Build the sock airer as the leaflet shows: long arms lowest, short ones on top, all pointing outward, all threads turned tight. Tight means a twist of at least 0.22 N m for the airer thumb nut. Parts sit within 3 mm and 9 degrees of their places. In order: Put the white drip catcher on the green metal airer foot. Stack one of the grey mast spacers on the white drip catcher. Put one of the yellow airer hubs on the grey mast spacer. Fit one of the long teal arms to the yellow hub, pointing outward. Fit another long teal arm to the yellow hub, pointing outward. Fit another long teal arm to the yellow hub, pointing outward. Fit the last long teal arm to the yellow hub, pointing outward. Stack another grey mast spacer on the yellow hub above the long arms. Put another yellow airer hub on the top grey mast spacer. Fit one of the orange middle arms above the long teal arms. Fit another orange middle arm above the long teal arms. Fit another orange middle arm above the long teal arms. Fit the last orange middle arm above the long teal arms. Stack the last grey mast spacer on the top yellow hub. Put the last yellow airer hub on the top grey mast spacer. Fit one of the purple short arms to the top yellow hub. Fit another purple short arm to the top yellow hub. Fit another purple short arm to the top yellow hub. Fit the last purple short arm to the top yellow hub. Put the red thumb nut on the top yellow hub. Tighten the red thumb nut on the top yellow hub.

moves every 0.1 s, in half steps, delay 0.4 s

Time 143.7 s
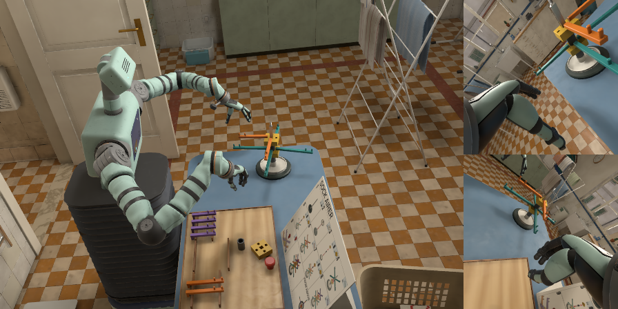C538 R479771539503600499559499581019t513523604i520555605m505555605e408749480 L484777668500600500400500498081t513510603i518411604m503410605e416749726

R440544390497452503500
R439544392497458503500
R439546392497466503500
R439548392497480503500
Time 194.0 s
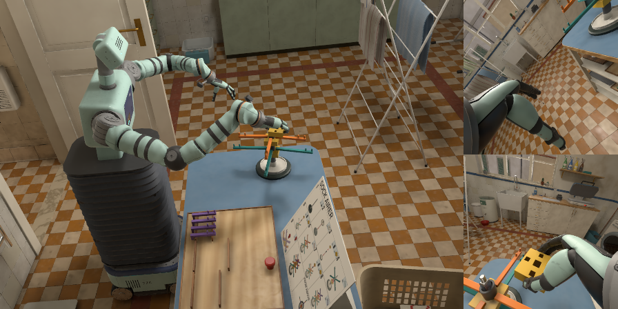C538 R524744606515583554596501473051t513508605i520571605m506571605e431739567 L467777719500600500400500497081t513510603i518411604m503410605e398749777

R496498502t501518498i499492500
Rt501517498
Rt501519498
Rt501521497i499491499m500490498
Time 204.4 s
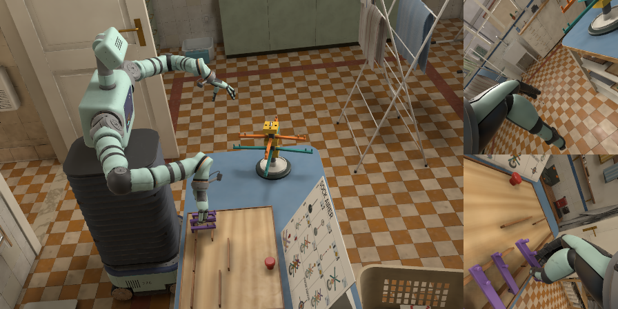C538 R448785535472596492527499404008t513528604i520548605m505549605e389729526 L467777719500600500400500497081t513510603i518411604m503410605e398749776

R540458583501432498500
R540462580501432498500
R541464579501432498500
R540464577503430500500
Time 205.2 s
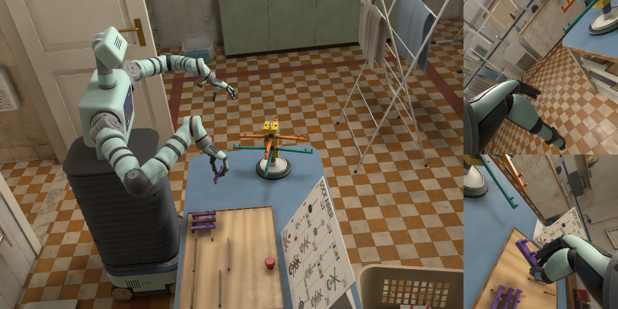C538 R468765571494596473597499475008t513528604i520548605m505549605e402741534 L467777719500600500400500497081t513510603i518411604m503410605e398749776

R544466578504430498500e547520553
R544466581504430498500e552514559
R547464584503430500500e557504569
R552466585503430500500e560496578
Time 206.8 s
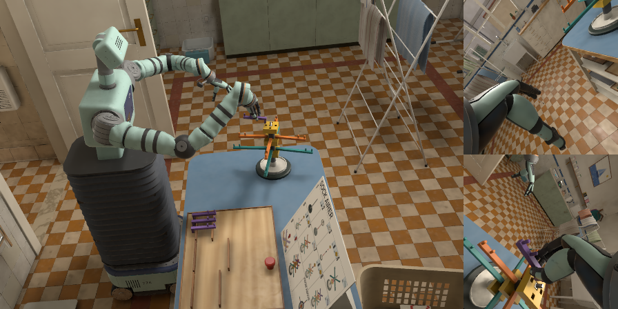C538 R505748627524597497522497597008t512528604i520548605m505549605e435741579 L467777719500600500400500497081t513510603i518411604m503410605e398749777

R497496497
hold
R497496497
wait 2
R497498497
R497500497501502496500
R495500496502502491500
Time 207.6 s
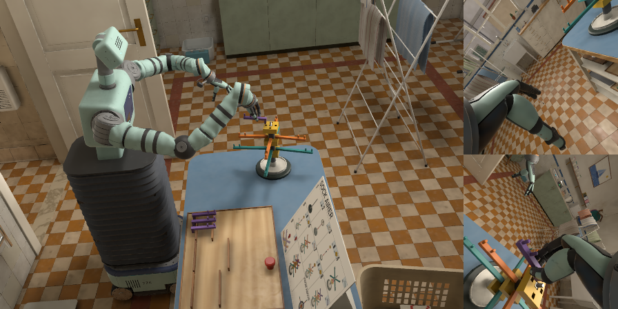C538 R505748627524597497522497597008t512528604i520548605m505549605e435741579 L467777720500600500400500497081t513510603i518411604m503410605e398749777

R495504496501502493500
R497508497
R497508500
R497508500
hold
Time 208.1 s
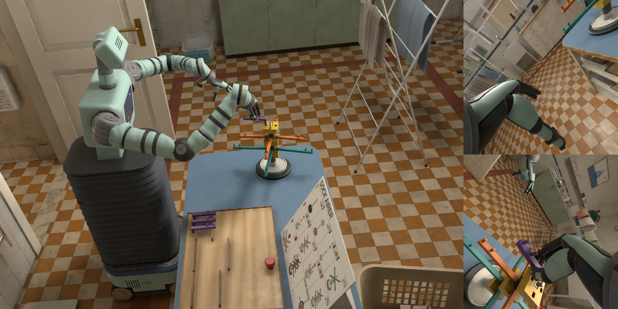C538 R505749626528596497524496597008t512528604i520548605m505549605e434744577 L467777719500600500400500497081t513510603i518411604m503410605e398749777

Rt502509497m499495497
hold
hold
R497500497
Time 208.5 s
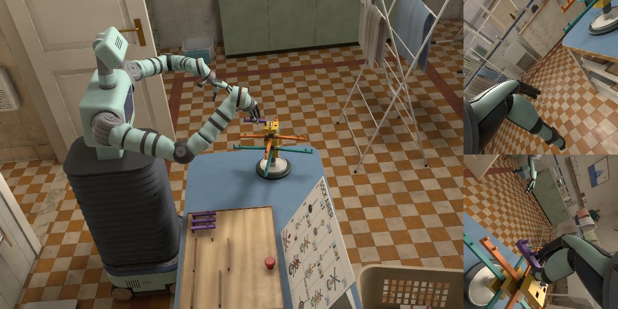C538 R505751627529596497524496597008t512528604i520548605m505549605e433745577 L467777720500600500400500497081t513510603i518411604m503410605e398749777

R498504499503500500500
R498506499
R498508499
R497508497
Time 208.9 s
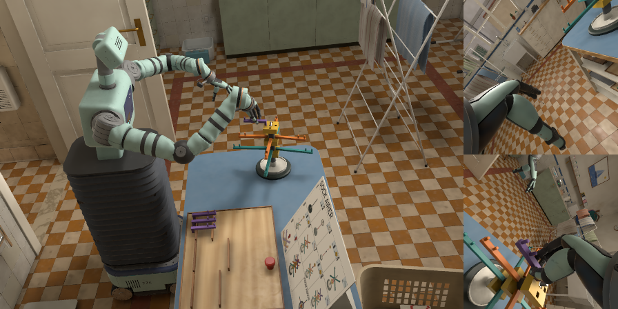C538 R505751626529596497524496597008t513528604i520548605m505548604e433746577 L467777720500600500400500497081t513510603i518411604m503410605e398749777

R497508497501502498500
hold
hold
hold
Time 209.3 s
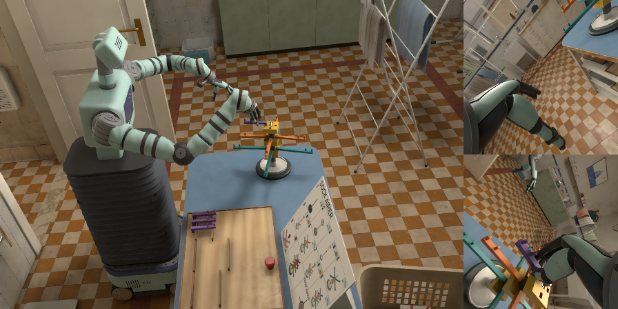C538 R505754626529596498524495597008t513528604i520548605m505548604e433747577 L467777720500600500400500497081t513510603i518411604m503410605e398749777

R498498499t500505499i500497499m500498499
R498500499t500501500i500499500m500499500
Rt500499500i500501500m500501500
Rt500499500i500502500m500502500
Rt500498500i500503500m500503500
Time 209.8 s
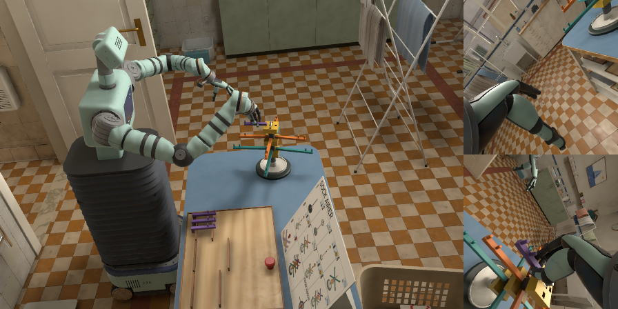C538 R506754626529596498524494597008t513528604i520548605m505549605e432748576 L467777720500600500400500497081t513510603i518411604m503410605e398749777

Rt500497500i500503500m500503500
hold
R496494499i500504500m500503500
R496486499
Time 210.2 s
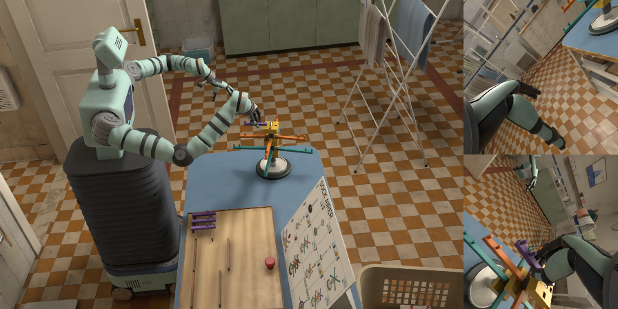C538 R506755626529596498524494597012t513526604i520550605m505551605e432748576 L467777720500600500400500497081t513510603i518411604m503410605e398749777

R497476500m500502500
R497466497
R494460492
R482466475
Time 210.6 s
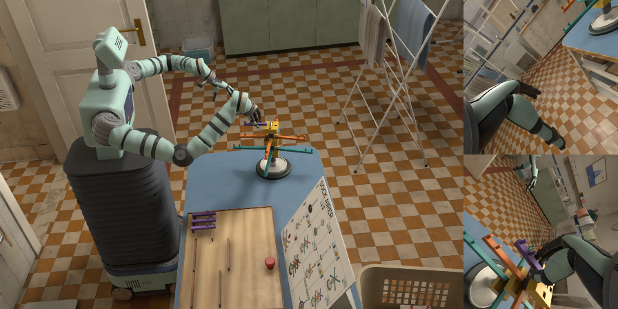C538 R506754626529596498524494597017t513524604i520553605m505554605e433748576 L467777719500600500400500497081t513510603i518411604m503410605e398749777

R467480455m501501500
R453502432500498503500
R443522416502496504500e461536434
R438538409502494507500
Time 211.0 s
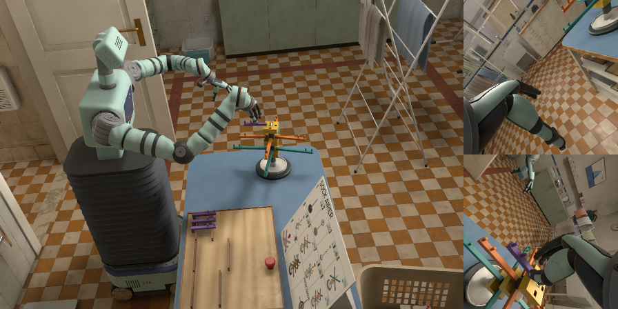C538 R505747625529596499524494597019t513524604i520555605m505555605e433744574 L467777720500600500400500497081t513510603i518411604m503410605e398749777

R433548408499492510500
R429552410498490512500
R428554411500490513500
R428556414498490514500e434526448
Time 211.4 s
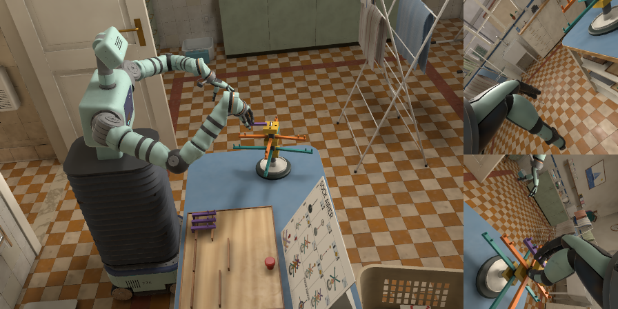C538 R495750610528596500523494597019t513524604i520555605m506556605e424751559 L467777719500600500400500497081t513510603i518411604m503410605e398749777

R430560415498488514500
R430564418500488516500
R428564421498488514500
R426566423497488513500
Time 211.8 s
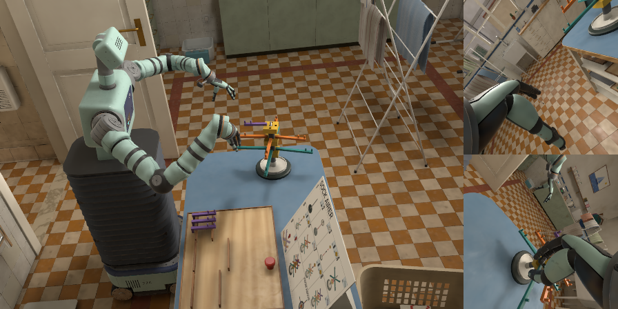C538 R480762591521598501517496598019t513524604i520555605m506556605e409758545 L467777719500600500400500497081t513510603i518411604m503410605e398749777

R424568426498490514500e432518472
R426570430498490514500e436520480
R429570435498490512500e439518486
R440562447497492510500e450514492
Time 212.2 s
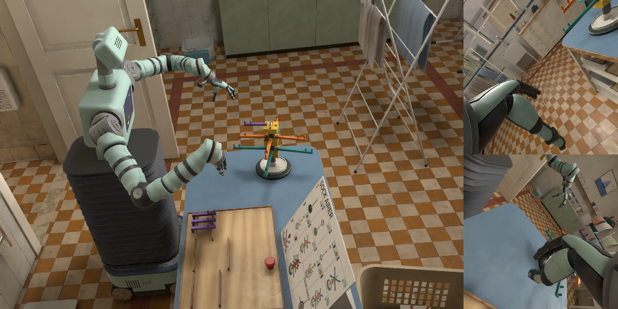C538 R464776573512599502508497600019t513524604i520555605m506556605e393761535 L467777719500600500400500497081t513510603i518411604m503410605e398749776

R454552464496494507500
R473538480
R486524491
R493510496499498502500
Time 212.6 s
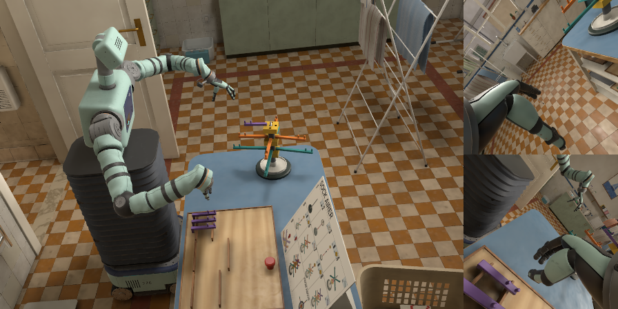C538 R447793557502600501501499600019t513524604i520555605m506556605e379766532 L467777719500600500400500497081t513510603i518411604m503410605e398749776

hold
hold
hold
hold
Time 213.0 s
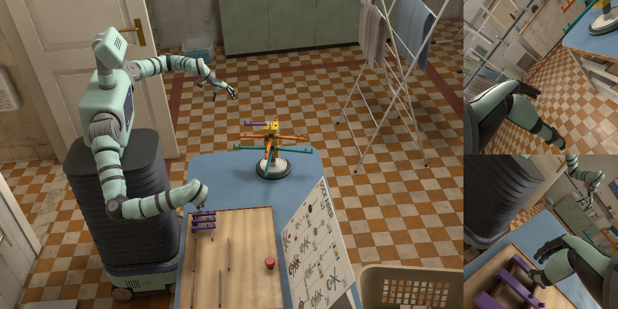C538 R444799554501600500499500600019t513524604i520555605m506556605e376768532 L467777719500600500400500497081t513510603i518411604m503410605e398749776

hold
R499498504
hold
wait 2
R497514500
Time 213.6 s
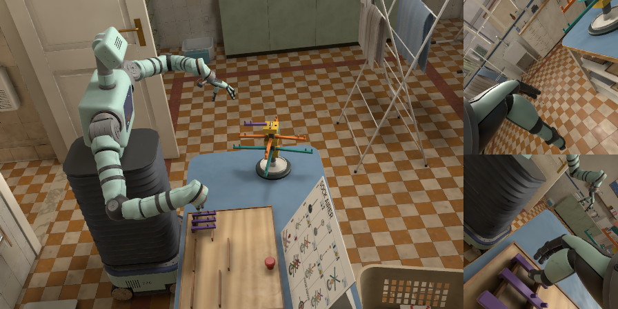C538 R444799554500600500499500600019t513524604i520555605m506556605e376768532 L467777719500600500400500497081t513510603i518411604m503410605e398749776

R497530500t500502500i500497500m500498500
R499526502t500504500i500495500m500496500
R499514502i500495500
R499504502t500503500i500495500m500496500
Rt500503500i500496500m500496500
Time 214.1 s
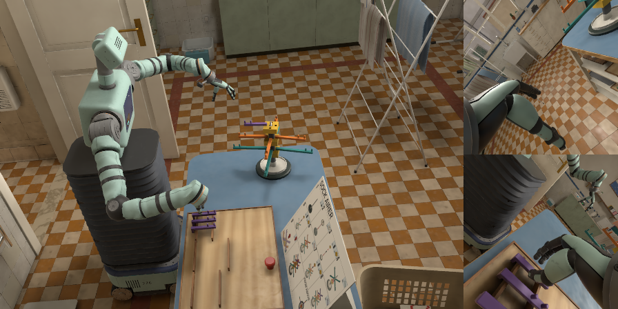C538 R444802554500600500499500600019t513524604i520555605m506556605e376770533 L467777719500600500400500497081t513510603i518411604m503410605e398749776

Rm500496501
Rt500502499m500500499
Rt501506498i499497498m499499498
R497496500t501511496i499495497m499497497
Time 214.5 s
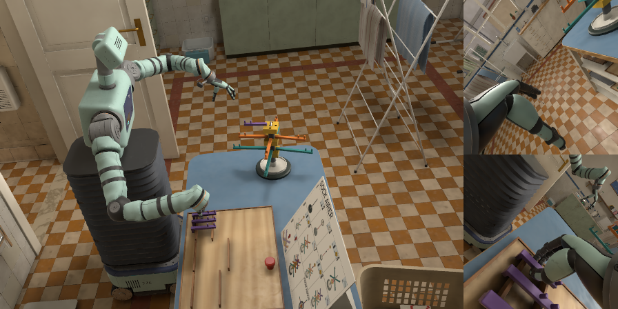C538 R444805554500600500499500600011t513527604i520550606m506551605e376771534 L467777719500600500400500497081t513510603i518411604m503410605e398749776

R497488500i499495498
R497478500i499494498m500496499
R499470502
R499466502
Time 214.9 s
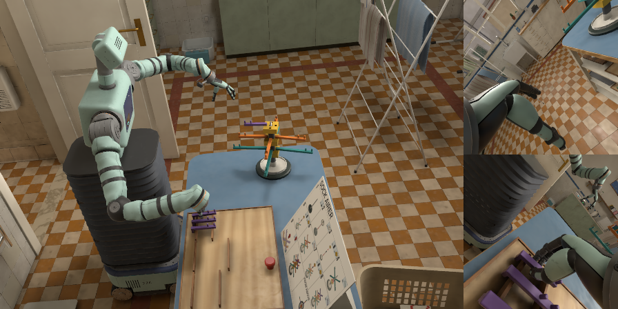C538 R444805554500600500499500600009t513528604i520549605m505550604e375771534 L467777719500600500400500497081t513510603i518411604m503410605e398749776

R499472502
R497482500
R497490500
hold
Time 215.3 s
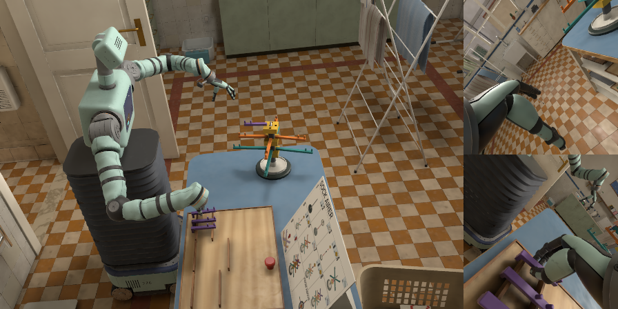C538 R444800554500600500499500600008t513529603i520549605m505550605e376768532 L467777719500600500400500497081t513510603i518411604m503410605e398749776

hold
R514476512500512500500e515502504
R532454524500524500500
R553440539500536500500
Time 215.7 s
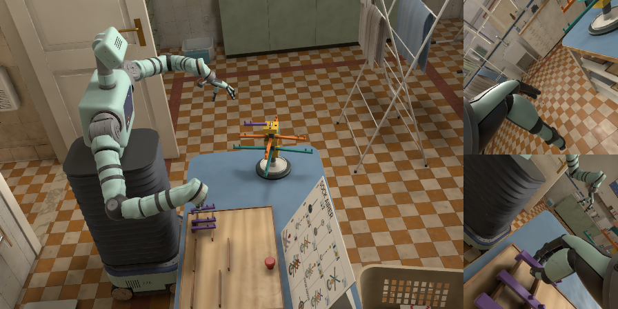C538 R444798554500600500499500600008t513529603i520549605m505550605e376766531 L467777719500600500400500497081t513510603i518411604m503410605e398749776

R570430550501548498500
R579428555501558498500
R579430558503562497500e556490518
R576432558503564497500e557488522
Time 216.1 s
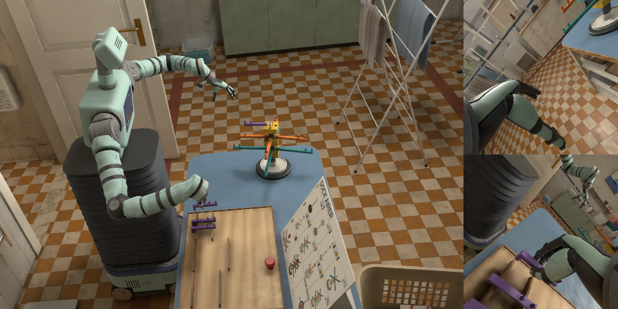C538 R451790559500600500515500599008t513529603i520549605m505550605e381765532 L467777719500600500400500497081t513510603i518411604m503410605e398749776

R576434558503564497500e560480522
R576436558501566496500e563474524
R573438559501566496500e568470531
R575438560501566496500e573464540
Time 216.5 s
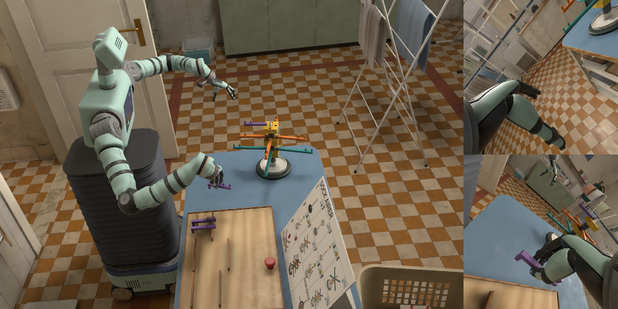C538 R466777570500600500552500585008t513529603i520548605m505550605e393761535 L467777719500600500400500497081t513510603i518411604m503410605e398749776

R577440561499566494500e581460552
R578440565499564494500e586456566
R580442567499564494500e588450581
R580446569498562496500e584450599
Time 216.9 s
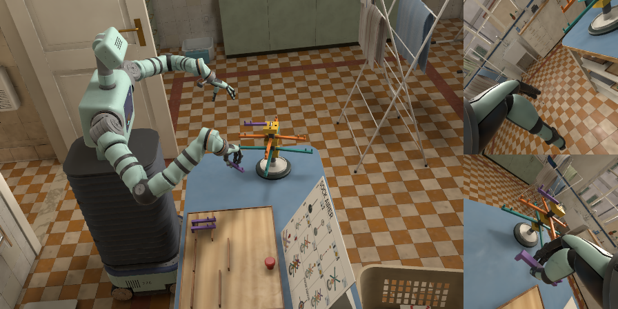C538 R483764582501600500586499551008t512529603i520548605m505550605e408753542 L467777719500600500400500497081t513510603i518411604m503410605e398749776

R579452571498556496500
R567466564498544496500
R549482551498532496500
R527496533498520496500
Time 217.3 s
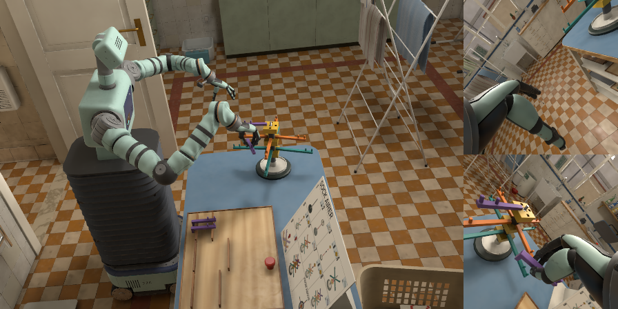C538 R501752596502600499600498504008t512529603i520548605m505550605e426742559 L467777719500600500400500497081t513510603i518411604m503410605e398749776

R510504519500512497500
R502506507
hold
hold
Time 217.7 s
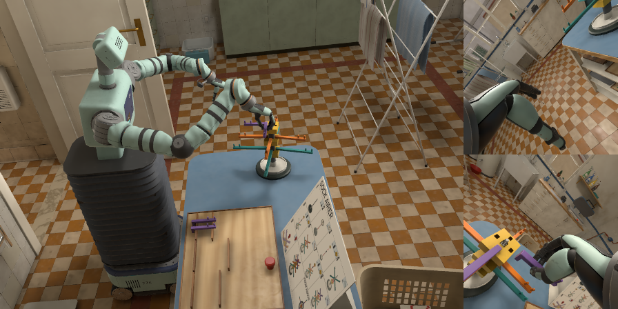C538 R515747609503600497597497475008t512529603i520548605m505550605e435735577 L467777720500600500400500497081t513510603i518411604m503410605e398749777

R497496500498500499500
hold
hold
R497500497500502500500
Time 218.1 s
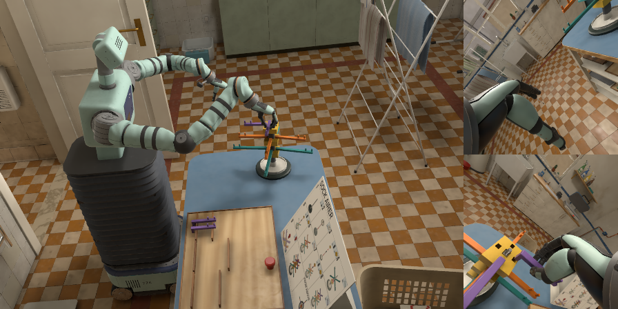C538 R516748610503600497596496471008t512529603i520548605m505550605e436735578 L467777719500600500400500497081t513510603i518411604m503410605e398749777

R497502497500504500500
R498504499
R497506500t502509498
R497508500
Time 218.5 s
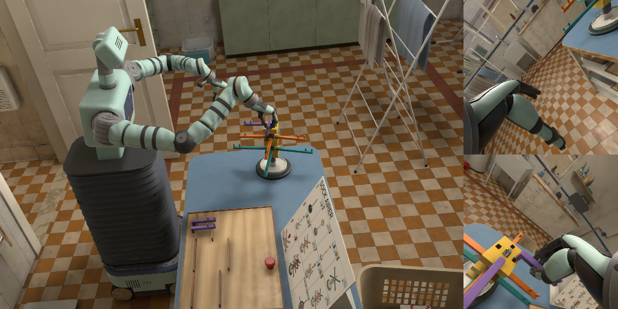C538 R516748611504600497596495471008t512529603i520548605m505550605e436735578 L467777720500600500400500497081t513510603i518411604m503410605e398749777

R496508499
R496504499
hold
hold
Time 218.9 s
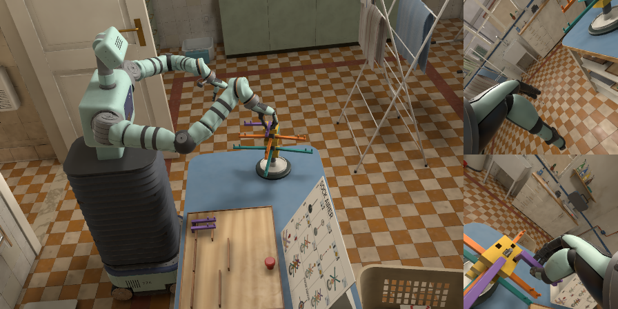C538 R516750610504600496595495470008t513529604i520548605m505550605e436736578 L467777720500600500400500497081t513510603i518411604m503410605e398749777

hold
R497490500
R497484500
hold
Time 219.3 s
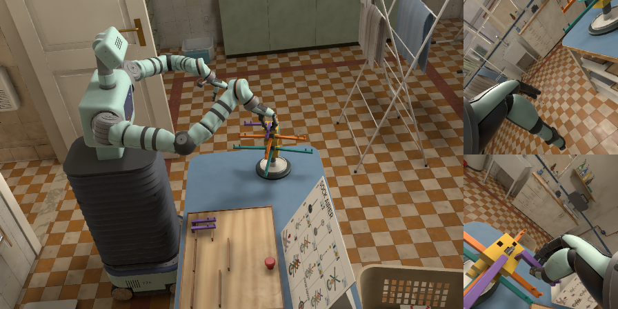C538 R516751610504600496595495470008t513529604i520548605m505550605e436736578 L467777719500600500400500497081t513510603i518411604m503410605e398749777

hold
hold
hold
R497496497
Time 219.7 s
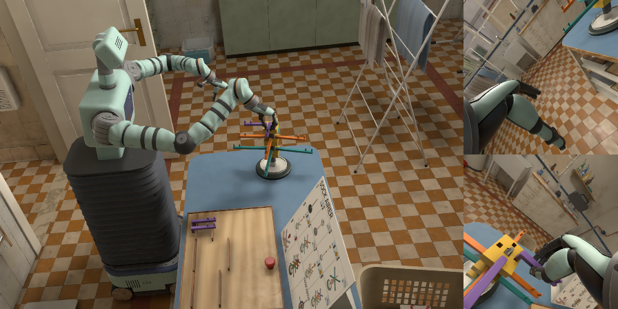C538 R516749611504600497595495470008t513529604i520548605m505550605e436735579 L467777720500600500400500497081t513510603i518411604m503410605e398749777

R495496496
R495496496
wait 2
R498492499496502502500
R498486499492502504500
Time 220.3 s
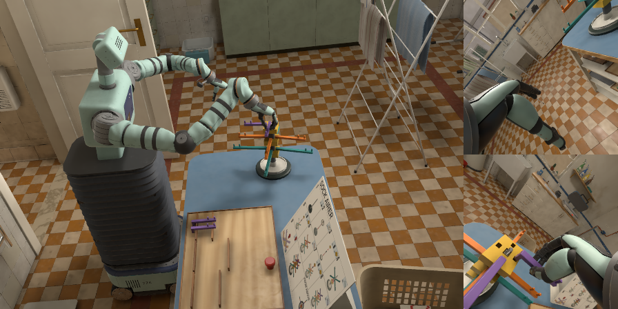C538 R516749610504600496595495470008t513529604i520548605m505550605e436735578 L467777720500600500400500497081t513510603i518411604m503410605e398749777

R497488500493500502500
hold
hold
hold
R497498497502498501500
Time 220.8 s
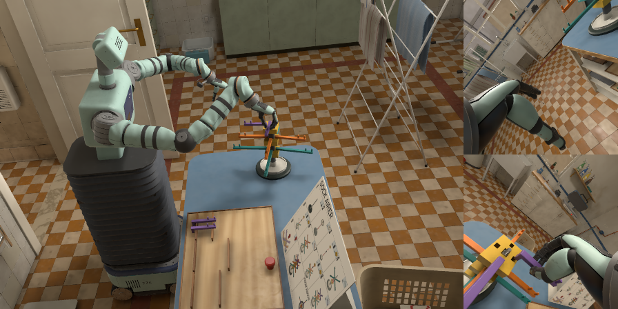C538 R516748610502600493595496469008t513529604i520548605m505550605e436734580 L467777720500600500400500497081t513510603i518411604m503410605e398749777

R498502499504496501500
R498504499504496501500
R497506497
R497508497
